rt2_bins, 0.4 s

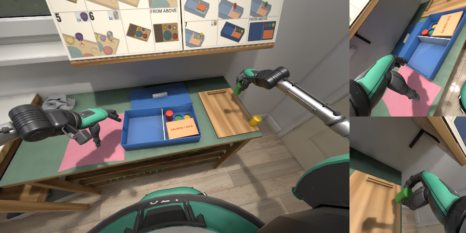R 577 -428 135, 25 -6 -97, 94 -21 26, 29, tips 15 24 124, 24 66 125, 6 69 126, -10 43 56, -22 41 51. L 383 202 144, 0 0 -100, -87 50 0, 96, tips 15 12 123, 21 -106 124, 4 -106 125, -13 -107 122, -28 -104 102. Base. Head -8 49. Camera 113 -11 567, 58 -9 -81, -14 -99 1

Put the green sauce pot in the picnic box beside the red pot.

0 110 197 134 127 123 128 220 130 136 123 128 123 126 127 124 126 128 128 128 128 128 128 128 128 128 128 128 128 0 128 128 128 128 128 128 128 128 128 128 128 128 128 128 128 128 128 128 128 128
